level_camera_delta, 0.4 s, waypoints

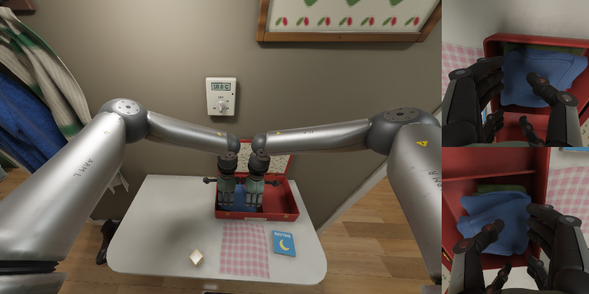R 137 608 367, 0 100 -4, -5 -4 -100, 33, tips 0 -26 145, 23 24 147, 0 25 147, -23 25 146. L 23 608 373, 0 100 -4, 5 4 100, 33, tips 0 26 145, 23 -25 147, 0 -25 147, -23 -25 147. Base. Camera 717, 0 64 77, 100 0 0

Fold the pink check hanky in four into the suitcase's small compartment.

R529445459505500500500t500500500i500500500m500499500r500500500 L487446460505500500501t500500500i500500500m500500500r500500500 B500500500
